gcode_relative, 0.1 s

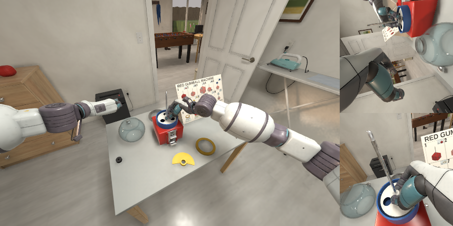R 737 15 908, -9 69 -72, 99 10 -4, 5, tips 23 40 152, 24 75 154, 9 56 79. L 720 326 1004, 84 32 -44, -37 93 -2, 34, tips 21 -21 153, 22 -95 155, 9 -54 93. Base. Head 0 41. Camera 227 0 1378, 75 0 -66, 0 -100 0

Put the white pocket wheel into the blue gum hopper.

T1 G91 G1 X-0.3 Y0.2 Z-2.3 A0.0 B0.0 C0.0 S0.0
T2 G91 G1 X0.0 Y0.0 Z0.0 A0.0 B0.0 C0.0 S34.0
